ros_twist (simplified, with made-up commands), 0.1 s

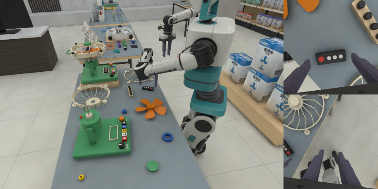R 352 -285 211, 0 0 -100, -55 -83 0, 38. L 420 -53 46, 0 0 -100, 100 9 0, 112. Base. Camera 4 982 756, 34 -74 -59, -92 -40 -2

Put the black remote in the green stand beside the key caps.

right_twist: {linear: {x: 0.000, y: 0.000, z: 0.000}, angular: {x: 0.00, y: 0.00, z: 0.00}}
right_gripper: {position: 0.038}
left_twist: {linear: {x: -0.007, y: 0.001, z: -0.069}, angular: {x: 0.00, y: 0.00, z: 0.00}}
left_gripper: {position: 0.112}
cmd_vel: {linear: {x: 0.000, y: 0.000}, angular: {z: 0.00}}
